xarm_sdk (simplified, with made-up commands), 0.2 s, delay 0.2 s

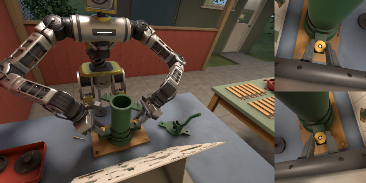R 461 -91 85, 4 57 -82, 100 -7 0, 27. L 463 76 85, -3 -58 -82, -100 4 1, 27. Base. Camera 846 -137 570, -73 36 -58, 37 92 11
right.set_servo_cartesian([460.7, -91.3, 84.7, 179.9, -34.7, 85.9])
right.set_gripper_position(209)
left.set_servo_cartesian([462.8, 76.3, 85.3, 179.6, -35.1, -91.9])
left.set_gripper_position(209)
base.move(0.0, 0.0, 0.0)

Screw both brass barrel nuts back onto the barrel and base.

right.set_servo_cartesian([459.4, -90.0, 83.7, 179.8, -34.8, 40.9])
right.set_gripper_position(0)
left.set_servo_cartesian([464.1, 75.4, 83.8, 179.8, -34.7, -137.3])
left.set_gripper_position(0)
